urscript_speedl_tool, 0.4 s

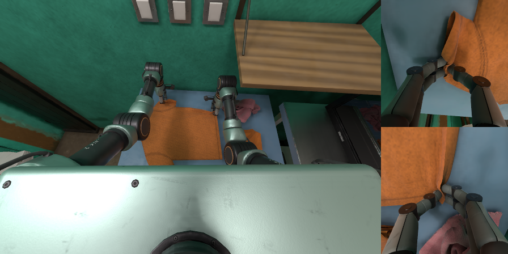R 144 677 425, -7 100 0, 1 0 100, 1, tips 0 -13 146, 12 4 148, -12 6 147. L -171 677 507, 0 100 0, 0 0 -100, 1, tips 0 13 146, 12 -4 148, -12 -5 147. Base. Head 0 65. Camera 696, 0 90 43, 100 0 0

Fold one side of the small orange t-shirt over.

speedl(in_tool([0.000, 0.000, 0.000, 0.00, 0.00, 0.00]), a=5) # right
rq_move(255) # right
set_thumb([0.000, 0.064, -0.034]) # right
set_index([0.000, -0.045, -0.028]) # right
set_middle([0.000, -0.039, -0.025]) # right
speedl(in_tool([0.000, 0.000, -0.003, 0.00, 0.00, 0.00]), a=5) # left
rq_move(254) # left
set_thumb([0.000, -0.064, -0.030]) # left
set_index([0.000, 0.041, -0.026]) # left
set_middle([0.000, 0.038, -0.023]) # left
set_base([0.000, 0.000, 0.000])
set_head([0.00, 0.00])
